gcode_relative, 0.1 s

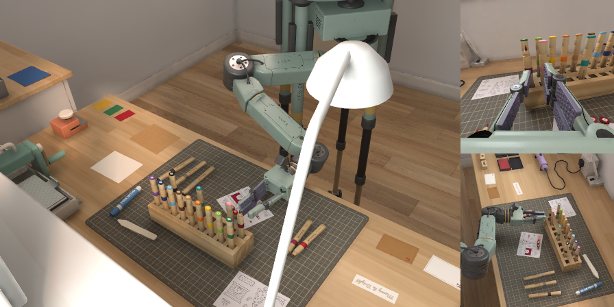R 665 -388 105, 59 -80 -8, -81 -58 -7, 21. Camera 1405 -459 871, -78 4 -62, 10 99 -7

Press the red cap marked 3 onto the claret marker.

G91 G1 X-5.5 Y-0.7 Z0.9 A2.0 B0.5 C-3.6 S21.0
